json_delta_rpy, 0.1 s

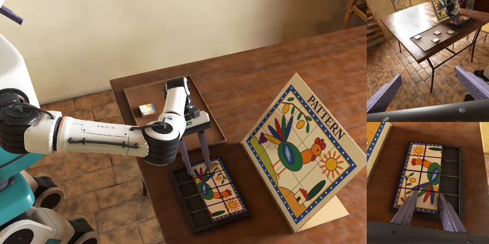R 465 -395 35, -15 -54 -83, -92 38 -9, 49. L 274 363 238, 52 -66 -55, -79 -61 -2, 128. Camera -107 -948 1066, 47 51 -72, 74 -67 0

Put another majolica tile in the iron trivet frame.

{"right": {"position": {"x": 0.0, "y": 0.1, "z": -0.7}, "grip": 0.46}}
